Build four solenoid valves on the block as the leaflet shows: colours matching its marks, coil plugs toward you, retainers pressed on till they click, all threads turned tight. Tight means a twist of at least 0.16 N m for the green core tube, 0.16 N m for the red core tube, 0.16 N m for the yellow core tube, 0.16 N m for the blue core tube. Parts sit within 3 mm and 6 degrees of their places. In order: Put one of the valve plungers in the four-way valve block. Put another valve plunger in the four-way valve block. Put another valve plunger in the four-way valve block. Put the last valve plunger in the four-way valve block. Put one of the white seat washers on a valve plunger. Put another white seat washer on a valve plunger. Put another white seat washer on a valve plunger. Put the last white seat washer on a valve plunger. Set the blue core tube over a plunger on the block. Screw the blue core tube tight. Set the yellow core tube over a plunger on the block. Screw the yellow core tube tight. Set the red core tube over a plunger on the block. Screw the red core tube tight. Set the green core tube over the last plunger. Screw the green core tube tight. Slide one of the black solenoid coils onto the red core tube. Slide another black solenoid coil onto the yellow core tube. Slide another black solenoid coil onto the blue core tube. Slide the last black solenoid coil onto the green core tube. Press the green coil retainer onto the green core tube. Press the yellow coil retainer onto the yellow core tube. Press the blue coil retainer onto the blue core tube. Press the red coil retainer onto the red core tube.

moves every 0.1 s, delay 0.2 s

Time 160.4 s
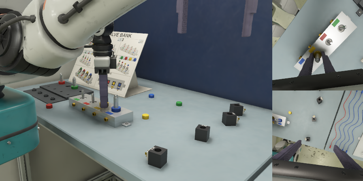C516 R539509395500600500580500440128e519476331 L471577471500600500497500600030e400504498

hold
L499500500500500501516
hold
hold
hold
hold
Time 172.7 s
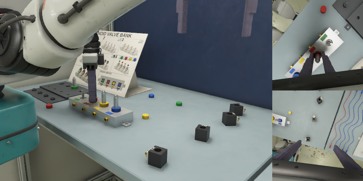C516 R539509395500600500580500440128e519476331 L459576483500600500504500600030e387504504

L500501500500500500500
hold
L500501500500500500510
L500501500500500500509
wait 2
L501500500500496500500
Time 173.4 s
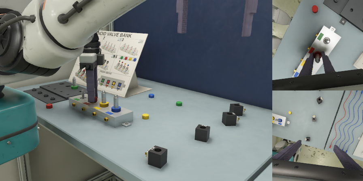C516 R539509395500600500580500440128e519476331 L459576483500600500509500600040e387504504

L501500500500477500500
L500500500500457500500e501494499
L500500500500447500500
L500499500500445500500
L500499500500446500500
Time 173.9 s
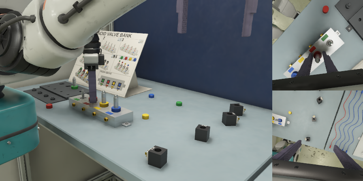C516 R539509395500600500580500440128e519476331 L459576483500600500466500594039e387503504

L500500500500446500500e501495499
L500500500500445500500
L500500500500445500500
L500500500500446500500e501495499
L500500500500446500500
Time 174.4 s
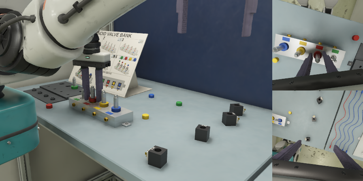C516 R539509395500600500580500440128e519476331 L459576483500600500402500519039e387502504

L500500500500446500500
L500500500500446500500e500495499
L500500500500445500500
L500500500500445500500
L499500500500446500500e502493498
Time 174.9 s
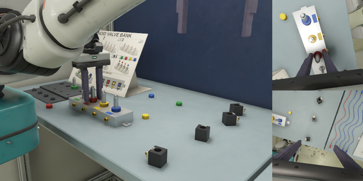C516 R539509395500600500580500440128e519476331 L459576483500600500433500426039e387499504

L500500500500446500500
L500500500500446500500
L500500500500445500500e502494498
L500499500500445500500
L500499500500446500500e501493498
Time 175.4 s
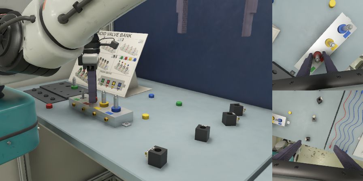C516 R539509395500600500580500440128e519476331 L459576483500600501529500404039e388496503

L500500500500446500500
L500500500500446500500e500493498
L500501500500446499500
L501500500500445499500e500492498
L500500500500445500500
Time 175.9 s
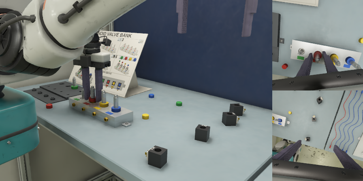C516 R539509395500600500580500440128e519476331 L459576483500600501597501475039e388492502

L500500500500450500500
L500500500500469500500e500494498
L500500500500489500500
L500500500500498500500
L500500500500500500461
